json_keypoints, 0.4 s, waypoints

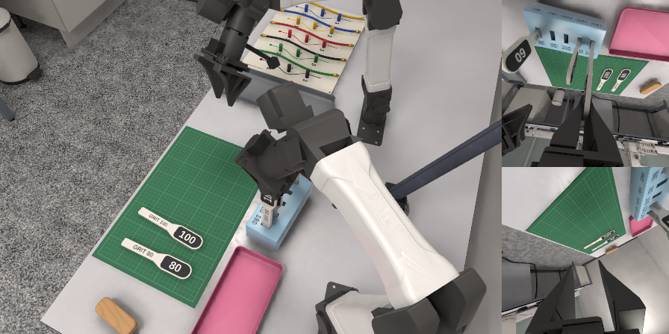R 420 -88 181, 22 66 -72, -84 50 21, 44. L 259 139 212, 50 -13 -85, 25 97 0, 7. Camera 180 486 836, 16 -52 -84, -96 -29 0
{"right": {"points": [394.1, -167.2, 267.2, 447.2, -104.0, 174.5, 393.7, -71.8, 187.7]}, "left": {"points": [198.2, 155.0, 314.7, 261.9, 152.3, 212.2, 255.2, 126.1, 212.3]}}

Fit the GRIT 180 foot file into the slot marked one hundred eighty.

{"left": {"points": [198.4, 154.8, 302.5, 261.3, 148.6, 200.1, 256.4, 129.2, 200.2]}}
